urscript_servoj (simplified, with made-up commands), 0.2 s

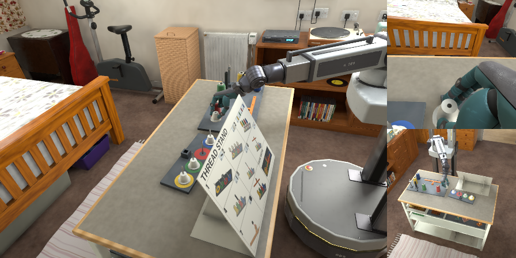R joints -30 87 76 -25 -46 79, 681 325 105, 24 43 -87, 88 -48 0, 23, tips 15 28 122, 24 65 123, 6 68 123, -8 28 64, -17 31 56. Torso joints 622. Base. Camera 415 1202 703, 32 -74 -59, -94 -34 -8
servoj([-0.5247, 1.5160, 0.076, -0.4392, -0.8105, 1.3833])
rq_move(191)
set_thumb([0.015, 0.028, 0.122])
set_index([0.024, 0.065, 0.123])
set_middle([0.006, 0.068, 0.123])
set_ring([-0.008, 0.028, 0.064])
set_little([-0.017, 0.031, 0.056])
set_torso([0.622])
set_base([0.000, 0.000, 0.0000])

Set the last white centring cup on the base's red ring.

servoj([-0.4925, 1.5286, 0.098, -0.2547, -0.7484, 1.1138])
rq_move(232)
set_thumb([0.016, 0.041, 0.117])
set_index([0.023, 0.059, 0.122])
set_middle([0.006, 0.059, 0.120])
set_ring([-0.008, 0.029, 0.063])
set_little([-0.016, 0.031, 0.058])
set_base([0.000, 0.000, 0.0002])
